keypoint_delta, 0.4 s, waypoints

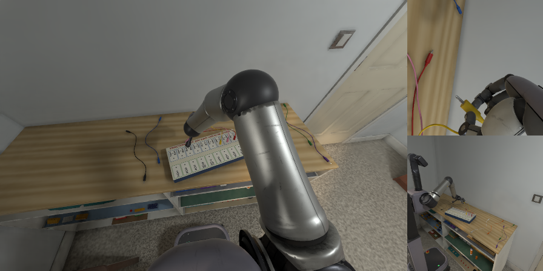R -16 511 478, 50 74 44, -60 -6 80, 0, tips 15 29 90, 15 47 91, 6 37 53, -8 36 47. Base. Head -8 52. Camera 675, 0 79 61, 100 0 0

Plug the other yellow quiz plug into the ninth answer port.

R614483414509454551510456539t502515491i503485490m500500500r500499501 B500500500
